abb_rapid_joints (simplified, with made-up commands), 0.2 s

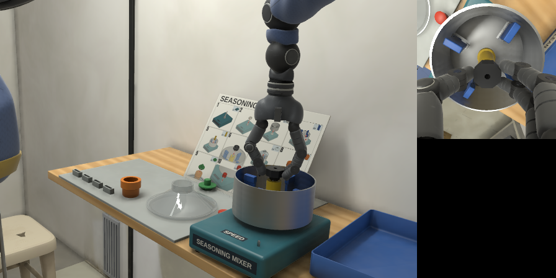R joints 114 56 -130 112 -68 5 -144, 676 -425 191, -1 -2 -100, 27 -96 1, 36, tips 0 -30 177, 15 29 178, -15 29 178. Torso joints 844. Base. Camera -327 -744 523, 87 43 -25, 45 -89 5
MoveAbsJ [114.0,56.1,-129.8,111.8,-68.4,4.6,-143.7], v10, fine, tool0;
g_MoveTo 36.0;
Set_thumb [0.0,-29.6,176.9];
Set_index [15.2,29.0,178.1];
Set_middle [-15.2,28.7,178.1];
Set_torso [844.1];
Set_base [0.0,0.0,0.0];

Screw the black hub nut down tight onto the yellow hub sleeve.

MoveAbsJ [112.6,56.4,-127.9,111.4,-69.8,4.5,-121.5], v40, fine, tool0;
g_MoveTo 19.8;
Set_thumb [0.0,-16.6,172.9];
Set_index [15.2,20.3,176.2];
Set_middle [-15.2,20.7,176.1];
